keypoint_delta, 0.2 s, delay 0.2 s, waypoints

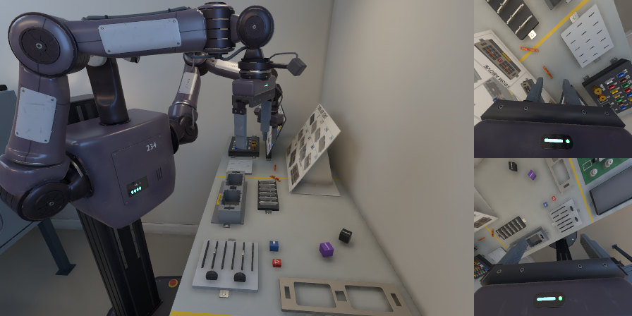R 35 182 505, 0 100 0, -49 0 -87, 110. L 137 386 997, 0 100 0, -66 0 75, 40. Base. Camera 536, -1 43 90, 100 2 0

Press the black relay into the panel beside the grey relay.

R499500500501500500501500500 L500500500500499500499499500 B541421373
